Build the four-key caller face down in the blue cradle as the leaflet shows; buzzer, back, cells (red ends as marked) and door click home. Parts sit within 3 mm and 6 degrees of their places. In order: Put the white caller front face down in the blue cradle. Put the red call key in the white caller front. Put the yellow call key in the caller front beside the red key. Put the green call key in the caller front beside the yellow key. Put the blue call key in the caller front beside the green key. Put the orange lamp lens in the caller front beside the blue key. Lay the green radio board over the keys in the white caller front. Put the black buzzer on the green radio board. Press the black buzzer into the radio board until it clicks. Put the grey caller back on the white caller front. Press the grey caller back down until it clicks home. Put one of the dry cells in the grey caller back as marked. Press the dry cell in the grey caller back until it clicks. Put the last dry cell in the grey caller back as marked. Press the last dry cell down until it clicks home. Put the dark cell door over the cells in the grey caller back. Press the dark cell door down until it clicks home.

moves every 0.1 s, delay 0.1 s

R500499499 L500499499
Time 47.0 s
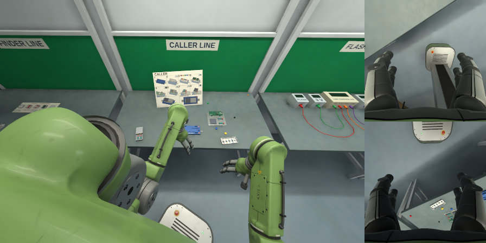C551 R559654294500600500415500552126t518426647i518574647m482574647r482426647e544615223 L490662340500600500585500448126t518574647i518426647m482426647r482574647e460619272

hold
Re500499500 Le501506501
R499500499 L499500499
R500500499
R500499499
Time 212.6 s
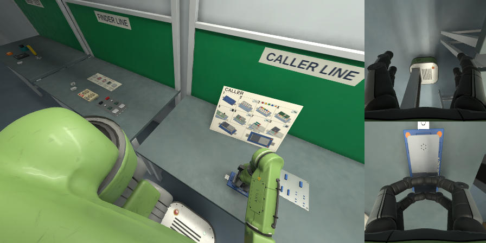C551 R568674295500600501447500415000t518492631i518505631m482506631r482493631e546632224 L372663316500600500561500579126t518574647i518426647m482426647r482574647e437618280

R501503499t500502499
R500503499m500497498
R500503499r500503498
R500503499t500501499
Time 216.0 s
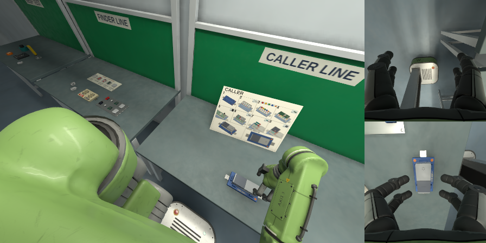C551 R580654286500600500448500415060t518462639i518538639m482538638r482462638e546618222 L372663316500600500561500579126t518574647i518426647m482426647r482574647e437618280

hold
hold
hold
hold
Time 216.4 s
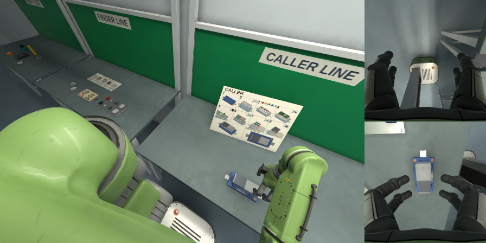C551 R580654286500600500448500415060t518462639i518538639m482538638r482462638e546618222 L372663316500600500561500579126t518574647i518426647m482426647r482574647e437618280

hold
hold
hold
hold
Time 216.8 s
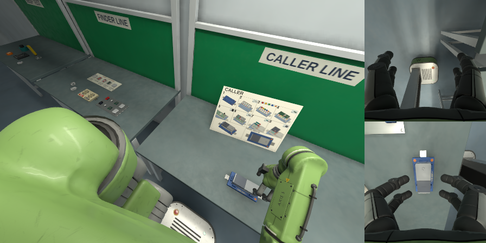C551 R580654286500600500448500415060t518462639i518538639m482538638r482462638e546618222 L372663316500600500561500579126t518574647i518426647m482426647r482574647e437618280

done
